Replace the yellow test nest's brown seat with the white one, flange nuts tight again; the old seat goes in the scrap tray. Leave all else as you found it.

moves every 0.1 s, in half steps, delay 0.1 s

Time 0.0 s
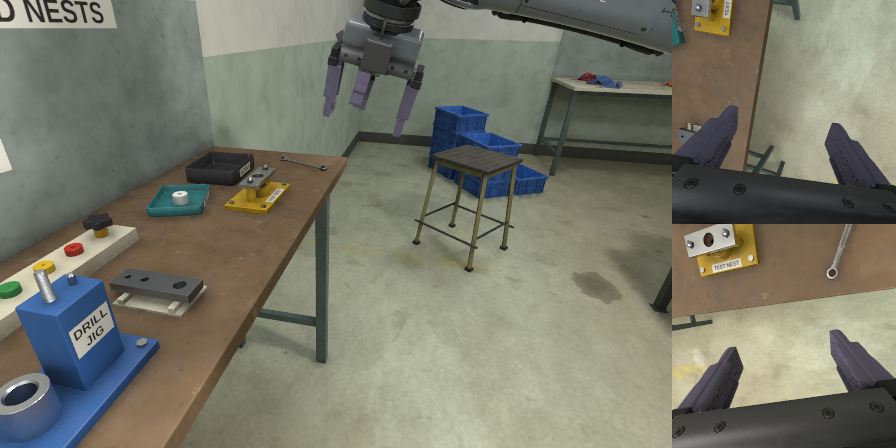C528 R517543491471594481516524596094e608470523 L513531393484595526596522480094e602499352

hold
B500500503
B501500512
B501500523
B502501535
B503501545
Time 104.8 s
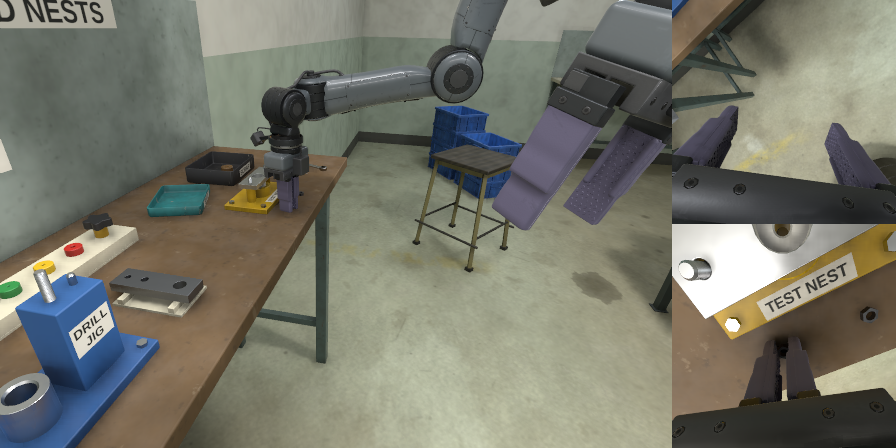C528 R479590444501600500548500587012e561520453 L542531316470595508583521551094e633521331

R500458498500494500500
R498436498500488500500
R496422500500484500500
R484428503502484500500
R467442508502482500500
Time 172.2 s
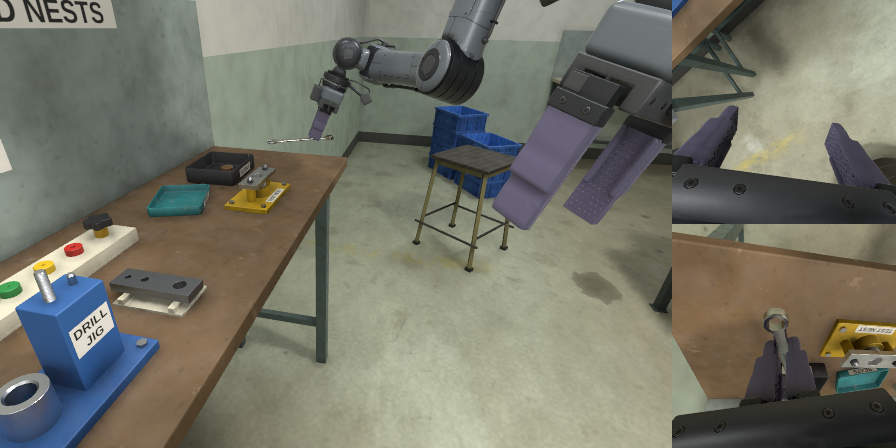C528 R490565495463592492520499402012e550515431 L542531316470595508583522551094e633521331

R506528441498456506500e471482460
R504532470498466506500e493494486
R501530486498478504500e502502502
R498516494500490502500e506502504
R500504500
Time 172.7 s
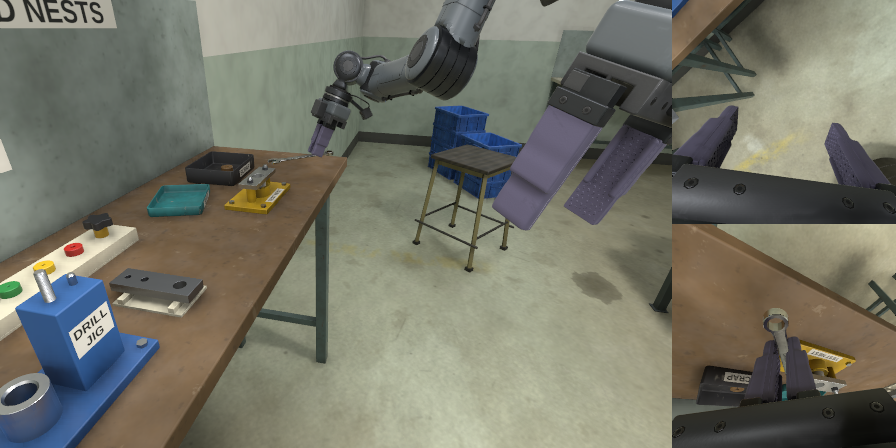C528 R491573486463591480546500411012e547513426 L542531316470595508583521551094e633521331

R500500500
hold
R498500500
R494508498498500502500
R490514495
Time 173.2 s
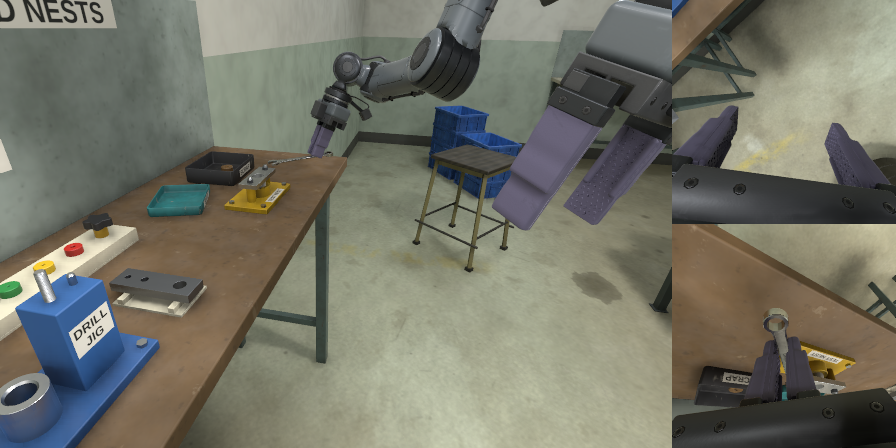C528 R490574486462590480546499411012e549514427 L542531316470595508583522551094e633521331

R489510491
R491504487500502500500
R493500482500508500500
R499500480500514500500
R496500478500514500500
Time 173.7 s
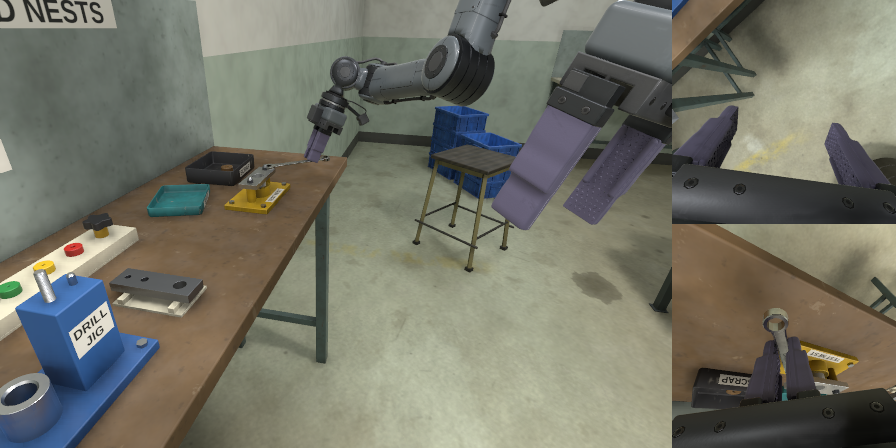C528 R489575482461591483538500408012e558517425 L542531316471595508583521551094e633521331

R497500480500512500500
R495500488
hold
hold
R500500498
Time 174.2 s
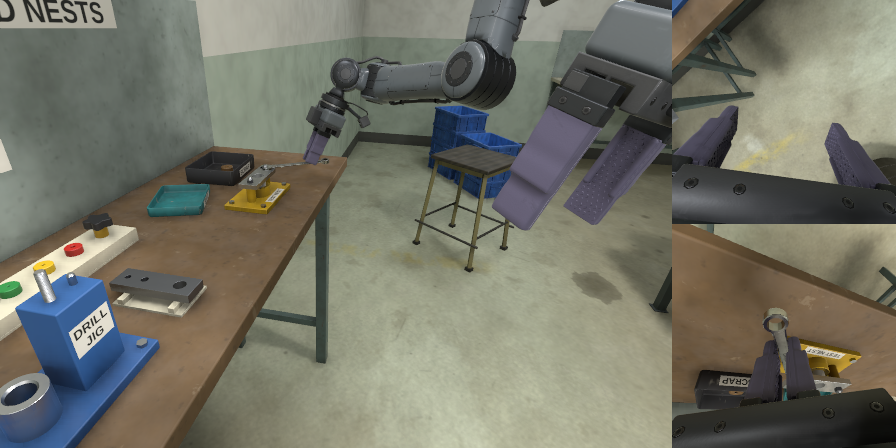C528 R488575480460591485535500406012e563517424 L542531316470595508583522551094e633521331

hold
hold
Re503502510
Re512508527
Re521512541
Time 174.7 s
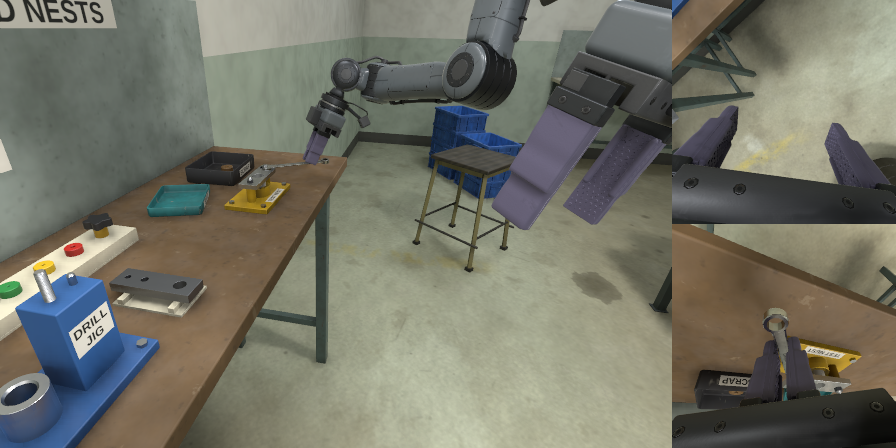C528 R488575480460591485534500406012e565518427 L542531316470595508583521551094e633521331

R500500500e526514548
Re530512556
Re537510561
Re541508565
Re543504569
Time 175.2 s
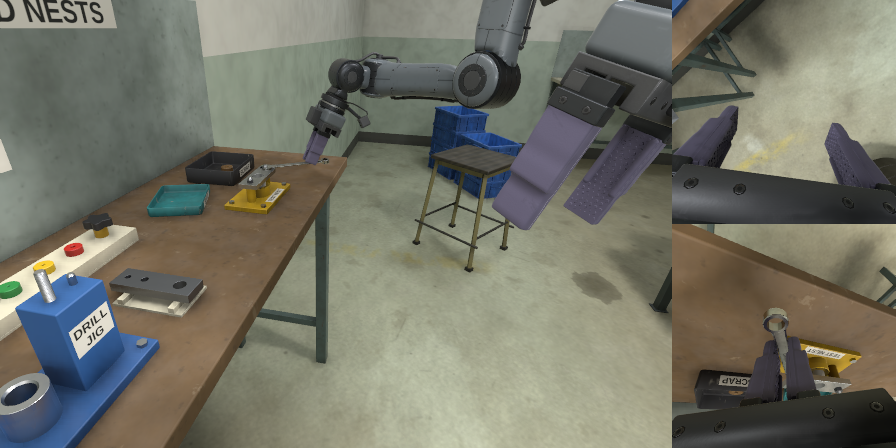C528 R488575480460591485535500406012e575522443 L542531316470595508583521551094e633521331

Re544498575
Re542494579
Re538488583
R500500498498500500500e536484582
R503500488498512500500e539486543
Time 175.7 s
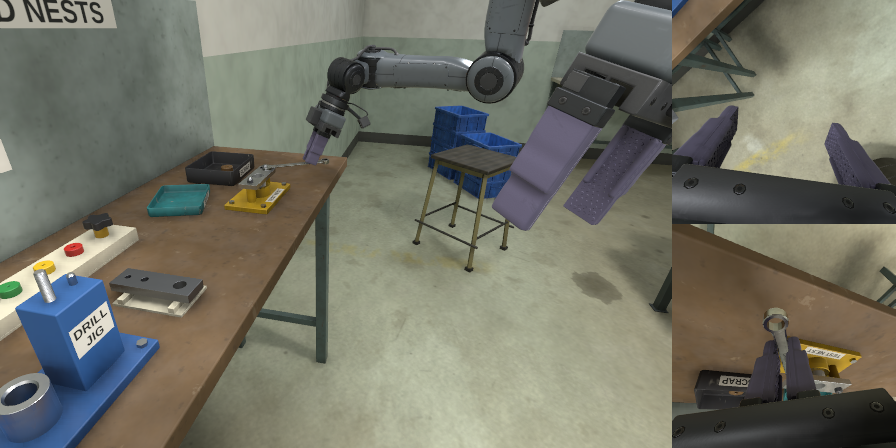C528 R488575479460591486533500406012e587519465 L542531316470595508583521551094e633521331

R508500473500526500500e541496489
R507500465500534500500
R505500466498534500500
R501498466498532500500
R499498466500532500500
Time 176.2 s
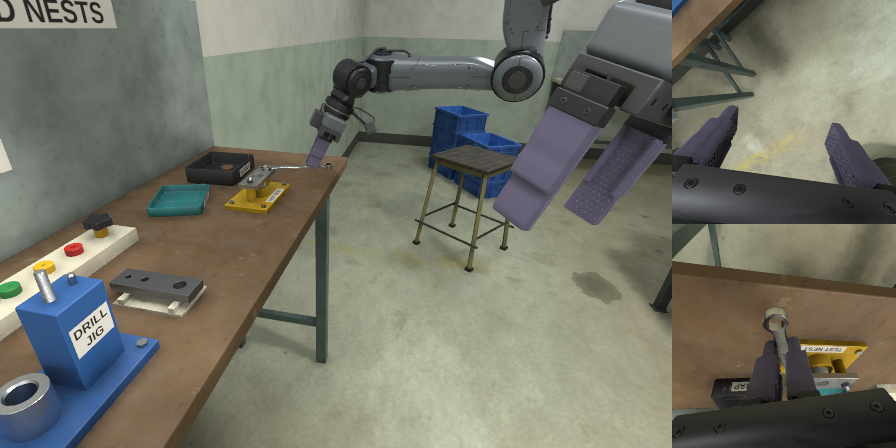C528 R490575472458591498504500400012e597519457 L542531316471595508583521551094e633521331

R497498464500534502500
R495498464500534502500
R491498465498532500500
R489498465498532500500
R487498463498534502500
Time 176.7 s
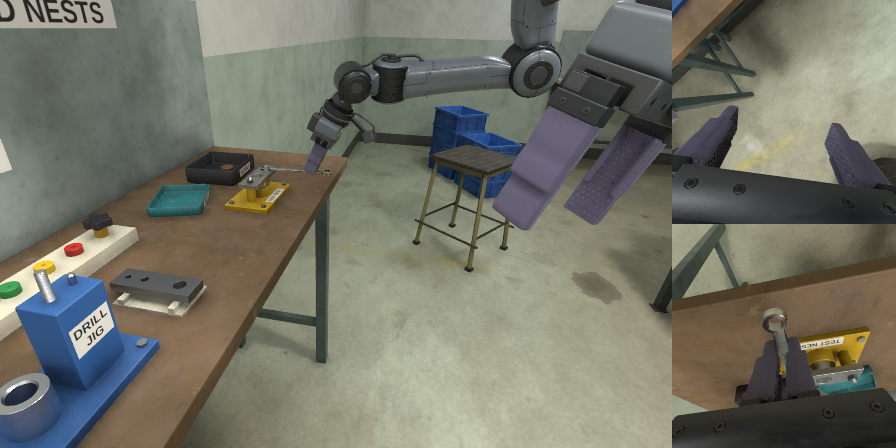C528 R489575462460591514468500405012e601517463 L542531316471595508583521551094e633521331

R485498463498534502500
R483500463498534500500
R481500465498534500500
R477500466498532500500
R475500466498534500500
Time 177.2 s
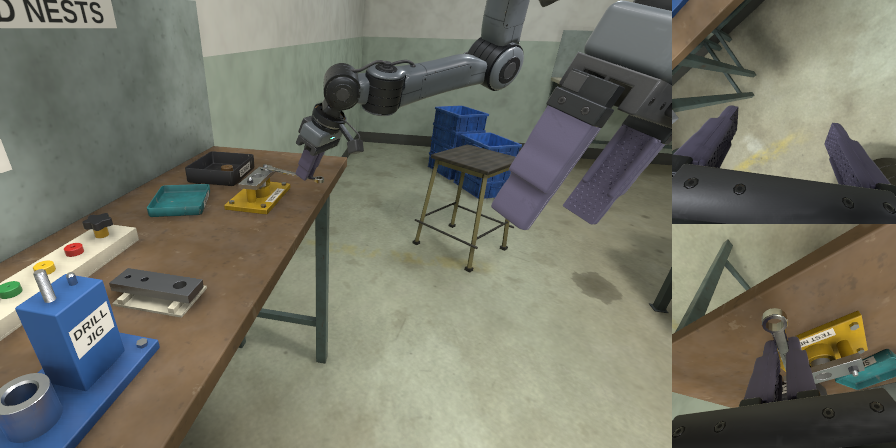C528 R485575455465590525442500419012e584515476 L542531316470595508583521551094e633521331

R474498468498534500500
R472498470498534500500
R468498470498534502500
R468498472498534502500
R475498482498522502500
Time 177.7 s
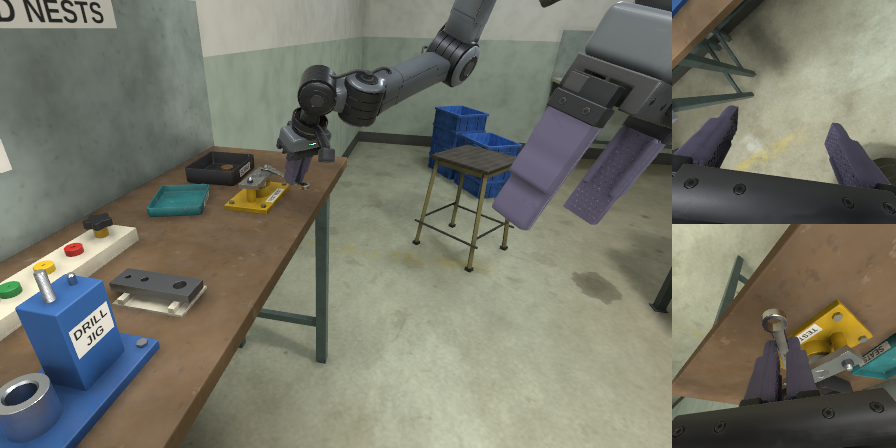C528 R479575448476590535419501442012e562514477 L542531316470595508583521551094e633521331

hold
hold
hold
hold
Re502500502
Re507500508
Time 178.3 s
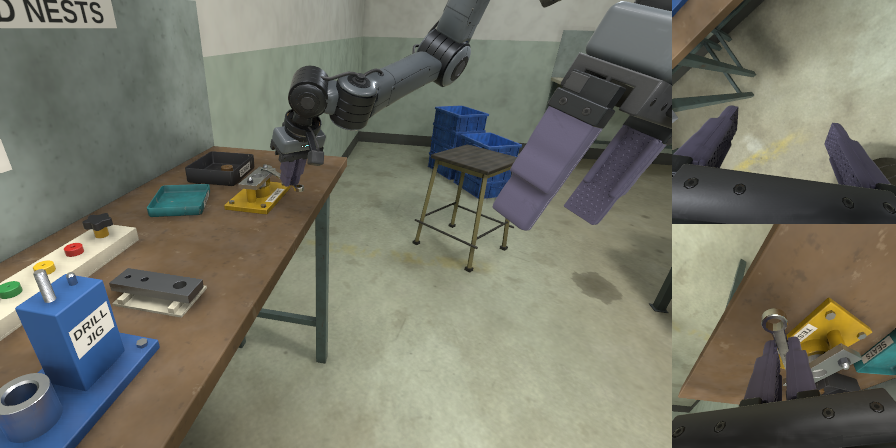C528 R479575448477590536417501444012e561514477 L542531316471595508583521551094e633521331

Re509498509
hold
Re507498508
hold
Re504498504
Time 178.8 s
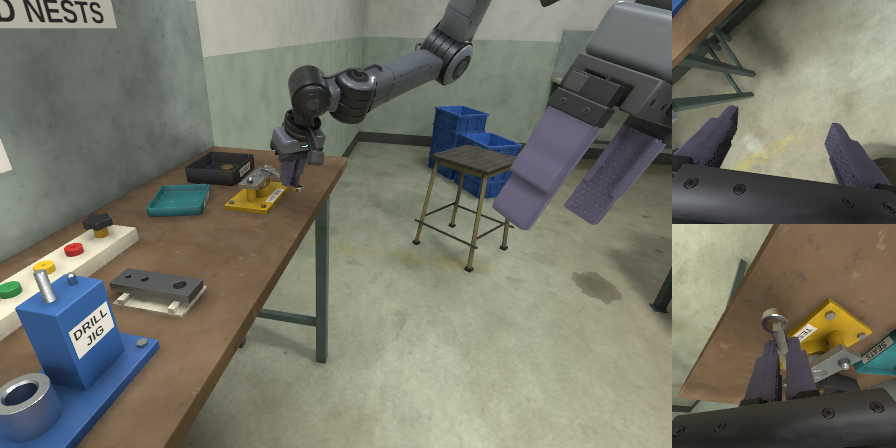C528 R479575448477590536417501444012e563513479 L542531316471595508583521551094e633521331

hold
hold
hold
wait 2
R492496497498500502500
R500496500498492502500e501498510
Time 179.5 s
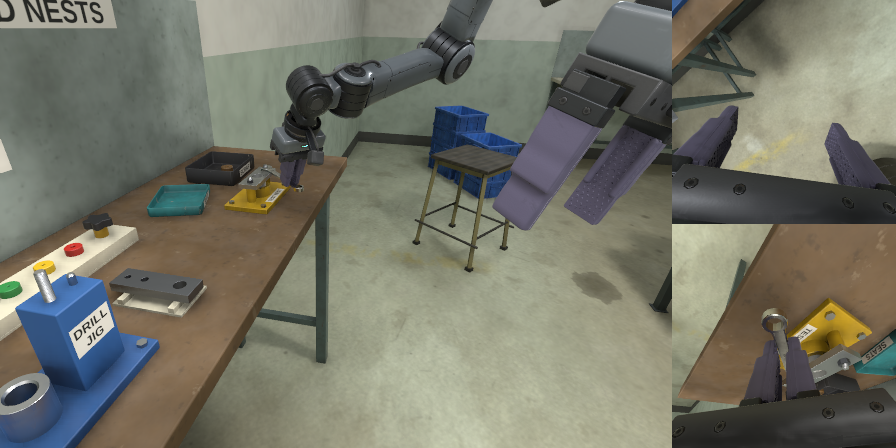C528 R479575448476590535417500444012e564513480 L542531316471595508583521551094e633521331

R508496505498482502500e508494523
R516496503498482500500e512490527
R520496499498486500500e508490521
R527492492498486498500e513494515
R535486485498482496500
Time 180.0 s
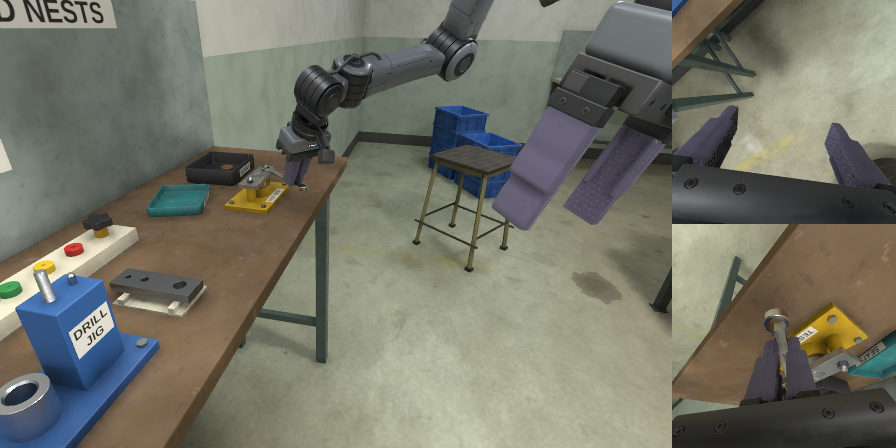C528 R483575447472590532424499435012e567511485 L542531316470595508583522551094e633521331

R519478489497472492500
R502470498495460490500
R495474514495452490500
R498488528497450492500
R497496536498450494500
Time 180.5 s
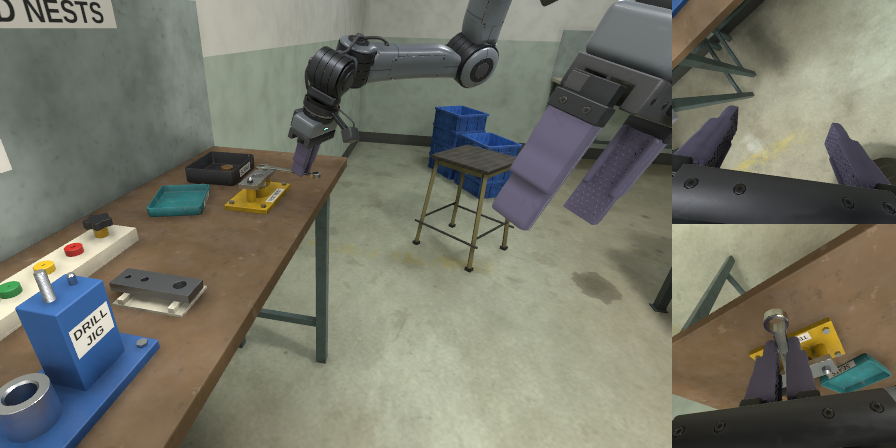C528 R485569450469594515459501409012e579515478 L542531316470595508583521551094e633521331

R497498540496450496500e517506485
R499500540496450498500
R499500542498448500500
R497500542498448502500
R497498540496448502500
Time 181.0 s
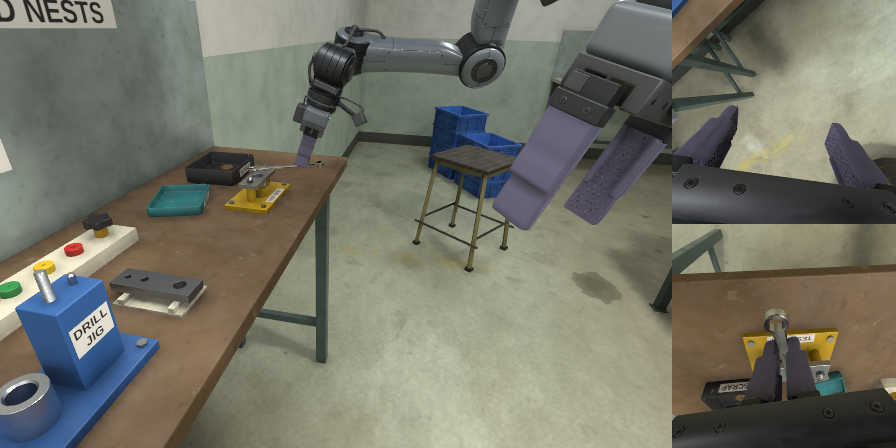C528 R484569460467594498503499400012e581513483 L542531316470595508583521551094e633521331

R497498538496448504500
R497500536497450508500
R498508530499454510500
R499516520499458510500
R499516508499468508500
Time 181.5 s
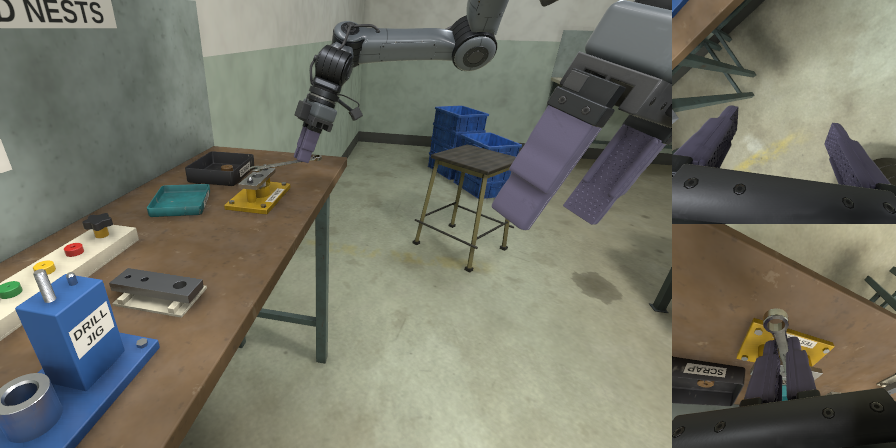C528 R484571469466591479550499414012e581506495 L542531316470595508583521551094e633521331

R498514502498478506500
R500508500500488504500
hold
hold
hold
R496508494
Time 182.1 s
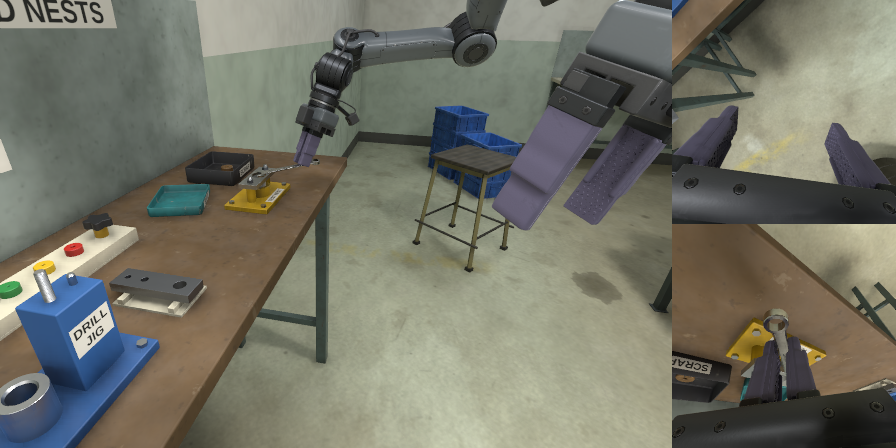C528 R484573469465591476557500418012e582505496 L542531316470595508583522551094e633521331

R491516491e495510484
R491512487498502500500
R491502485498504500500
R495500482500508500500
R501500480500512500500
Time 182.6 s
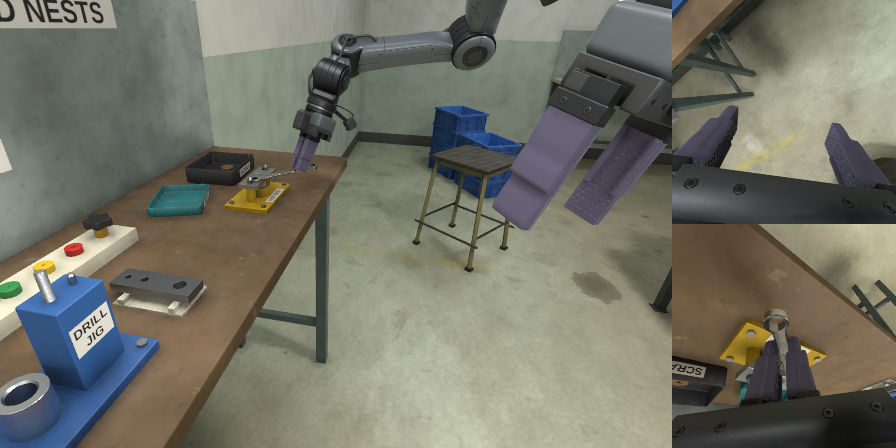C528 R481575465465591477554499416012e580507492 L542531316470595508583522551094e633521331

R503500480500514500500
R501498480500512500500
hold
R500500496498500500500
R500500498
